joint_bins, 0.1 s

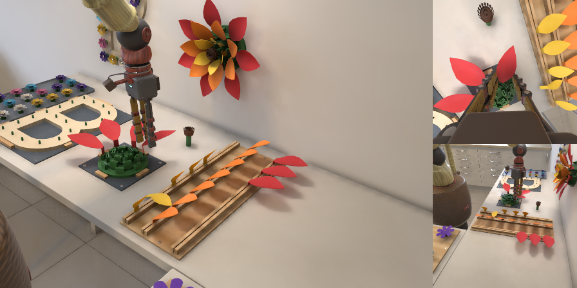R joints -13 15 33 90 -10 43 28, 590 95 77, 3 -12 -99, -14 -98 11, 38. Torso joints 220. Base. Camera 53 -737 647, 59 62 -51, 74 -66 6

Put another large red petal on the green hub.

128 128 128 128 128 128 128 71 128 128 128 128
